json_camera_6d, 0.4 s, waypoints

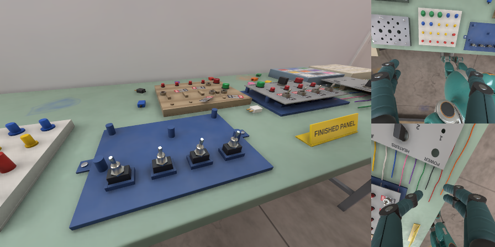R 615 -132 321, 0 84 54, 66 41 -63, 40, tips 0 -29 146, 12 28 147, -12 28 147. L -360 -178 -111, 0 84 55, 95 -16 25, 126, tips 0 75 145, 12 -74 147, -12 -74 147. Base. Head -18 33. Camera 181, 0 -84 -55
{"right": {"position": [0.615, -0.132, 0.321], "rotation": [0.748, -0.360, 0.558, 0.664, 0.406, -0.628], "gripper": 0.040, "thumb": [0.000, -0.029, 0.146], "index": [0.012, 0.028, 0.147], "middle": [-0.012, 0.028, 0.147]}, "left": {"position": [-0.360, -0.178, -0.111], "rotation": [-0.303, -0.523, 0.796, 0.953, -0.164, 0.255], "gripper": 0.126, "thumb": [0.000, 0.075, 0.145], "index": [0.012, -0.074, 0.147], "middle": [-0.012, -0.074, 0.147]}, "base": [0.000, 0.000, 0.000], "head": [-0.309, 0.577]}

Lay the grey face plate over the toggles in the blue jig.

{"right": {"position": [0.651, -0.138, 0.331], "rotation": [0.950, -0.178, 0.256, 0.311, 0.517, -0.798], "gripper": 0.040, "thumb": [0.000, -0.029, 0.146], "index": [0.012, 0.028, 0.147], "middle": [-0.012, 0.028, 0.147]}, "left": {"position": [-0.360, -0.178, -0.111], "rotation": [-0.303, -0.523, 0.797, 0.953, -0.164, 0.255], "gripper": 0.126, "thumb": [0.000, 0.075, 0.145], "index": [0.012, -0.074, 0.147], "middle": [-0.012, -0.074, 0.147]}, "base": [0.000, 0.000, 0.000], "head": [-0.309, 0.574]}
